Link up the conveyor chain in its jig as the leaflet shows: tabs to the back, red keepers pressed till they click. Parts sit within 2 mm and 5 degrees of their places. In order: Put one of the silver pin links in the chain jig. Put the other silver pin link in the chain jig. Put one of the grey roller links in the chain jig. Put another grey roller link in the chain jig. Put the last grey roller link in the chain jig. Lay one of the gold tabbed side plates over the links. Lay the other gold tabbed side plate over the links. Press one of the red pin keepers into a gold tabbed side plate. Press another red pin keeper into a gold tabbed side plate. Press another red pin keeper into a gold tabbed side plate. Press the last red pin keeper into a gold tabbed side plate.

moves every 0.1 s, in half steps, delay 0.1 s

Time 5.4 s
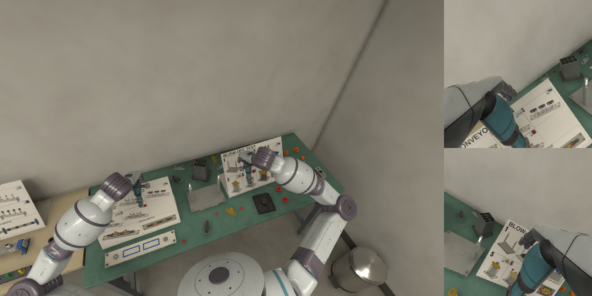C546 R535718418501600499474501596119t521486652i530630654m506630655e640716362 L403713383500600500527500404119t522514652i530370654m506370654e341711283

hold
R500496500 L500496500
R501488498e494502504 L501488498e503506511
R501476498e490496505 L501474498e504506518
R500464500e489486507 L501464498e506500521
R500454500e490474505 L500454500e509486518
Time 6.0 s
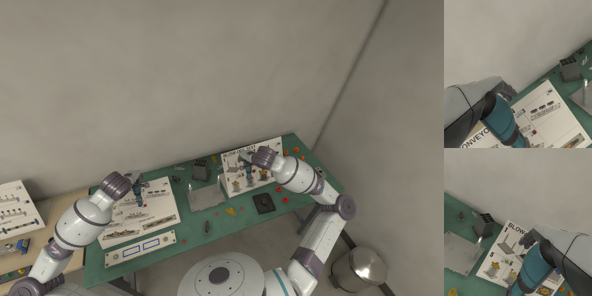C546 R535714418500600500473500596119t521486652i530630654m506630655e639714363 L403709383500600500527500404119t522514652i530370654m506370654e342712286

R501448498500500500500e487470506 L500450500500500500500e510480520
R500440500e487462506 L500440500e511472518
R500444500e491460503 L500446500e509470516
R500450500e493460502 L502450501e509468511
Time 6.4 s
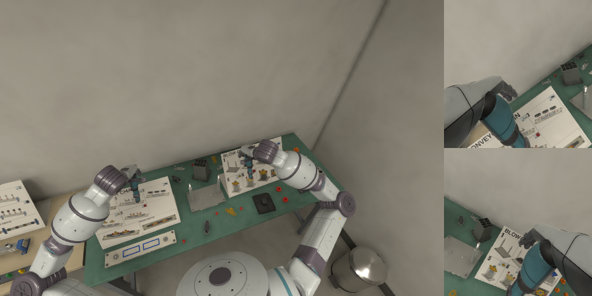C546 R535705417500600500473500596119t521486652i530630654m506630655e637709364 L403700383500600500527500404119t522514652i530370654m506370654e343708289

R500452500e494460500 L500452500e508466509
R500452500e494460500 L500450500e508464509
R500450500502500501500e496458499 L500450500e508464507
R498452499e496458499 L500452500e507464504
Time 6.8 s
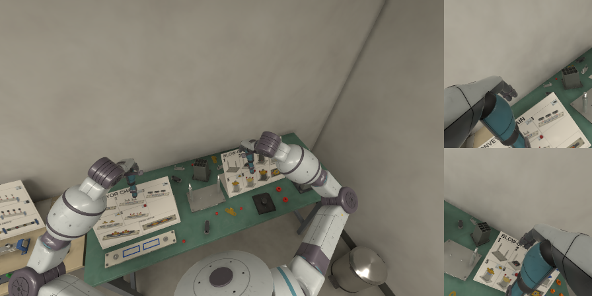C546 R535693417500600500473500596119t521486652i530630654m506630655e635699364 L403688383500600500527500404119t522514652i530370654m506370654e345699291

R500448500e494454498 L500448500502500501500e508462507
R501448498e496452499 L501448498e509462505
R501450498e497454497 L501450498e507462504
R501460498e497460497 L500460500e507466504
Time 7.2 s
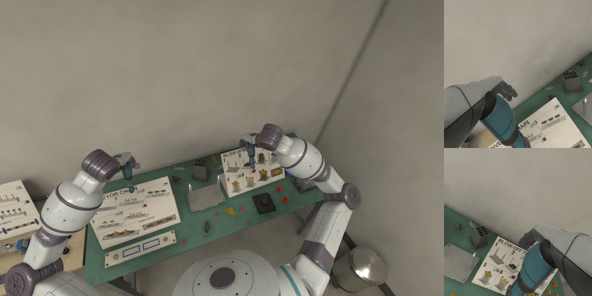C546 R535683417500600500473500596119t521486652i530630654m506630655e635690363 L403677383500600501526501404119t522514652i530370654m506370654e347692292

R500466500e497466497 L500466500e507472504
R499462502e497464495 L500462500e508468503
R500454500e497454495 L500454500e508462501
R500454500e498454493 L500456500e508462501
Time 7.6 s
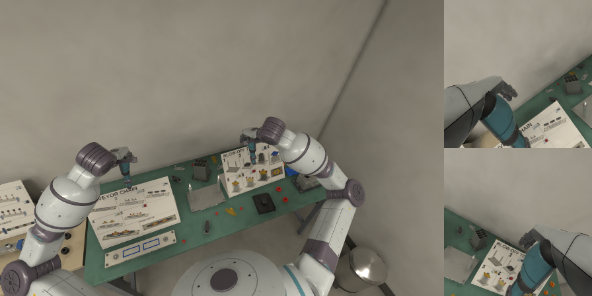C546 R535675417500600500473500596119t521486652i530630654m506630655e634682363 L403669383500600501527501404119t522514652i530370654m506370654e348685293

R501458498e498458493 L500460500e510466501
R500462500e499458491 L500462500e510468501
R499468502e499460489 L499468502e511472499
R499482504e502466488 L499482502e509480497
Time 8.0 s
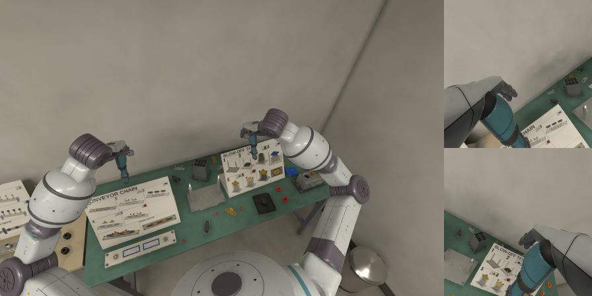C546 R535667417500600500473500596119t521486652i530630654m506630655e634675361 L403662383500600501527501404119t522514652i530370654m506370654e349680293

R499492504498500499500e501482492 L499492504498500499500e510492501
R501504503 L499504504e508506507
hold
hold
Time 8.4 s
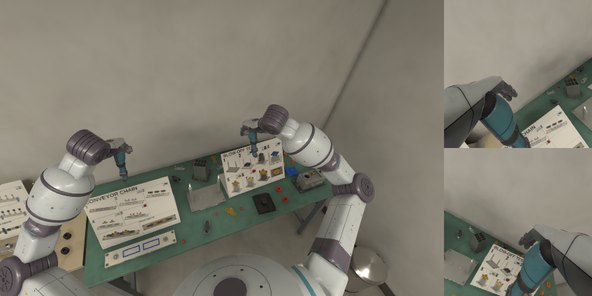C546 R535666417501600499473501596119t521486652i530630654m506630655e634672360 L403660383501600500526500404119t522514652i530370654m506370654e351679293

R500494500
hold
hold
B501498499
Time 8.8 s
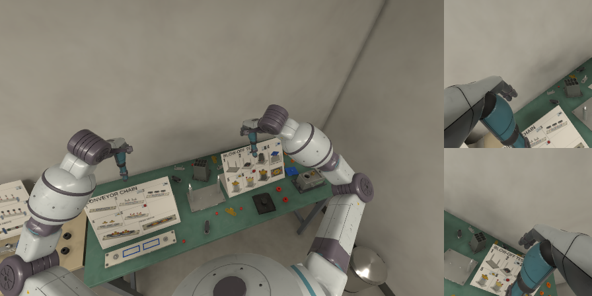C546 R535665418501600499473501596119t521486652i530630654m506630655e634672360 L403660383500600500526500404119t522514652i530370654m506370654e351679293

B502495497
B504491495
B506487493
B508483491
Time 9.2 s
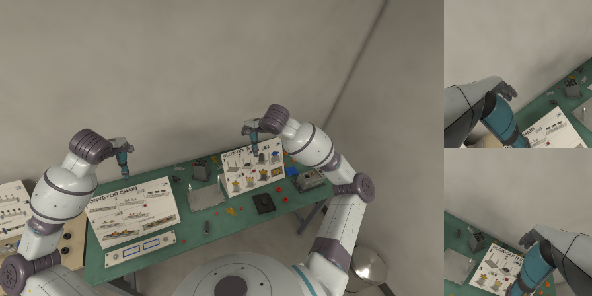C546 R538665419501600499474501597119t521486652i530630654m506630655e638671361 L406660386501600500526500403119t522514652i530370654m506370654e354679297

B509480489
B510476487
B512473485
B514470483
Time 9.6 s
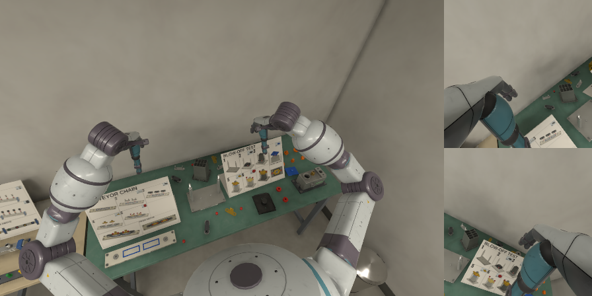C546 R550665423501600499477501597119t521486652i530630654m506630655e646671362 L416660394501600500523500403119t522514652i530370654m506370654e361679305

B515467482
B515464481
B516462480
B517461478
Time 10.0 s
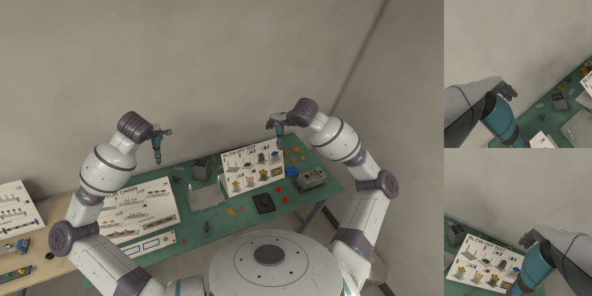C546 R570665430501600499482501598119t521486652i530630654m506630655e663671364 L435660407501600500518500402119t522514652i530370654m506370654e376679322

B518460478
B518459477
B518458477
B518457477
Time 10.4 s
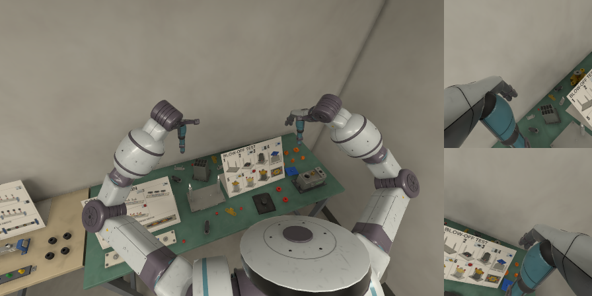C546 R599665438500600499489501599119t521486652i530630654m506630655e690671365 L463660425500600500511500401119t522514652i530370654m506370654e401679346

B519458477
B518458477
B518460477
B517461479
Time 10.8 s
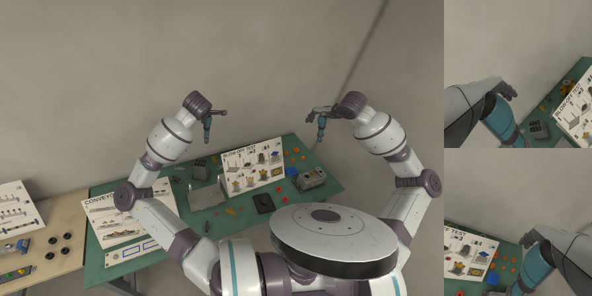C546 R627665443500600499495501600119t521486652i530630654m506630655e713671365 L490660439500600500505500400119t522514652i530370654m506370654e422679364

B516463480
B515464481
R498498498 B515467482
B514470483
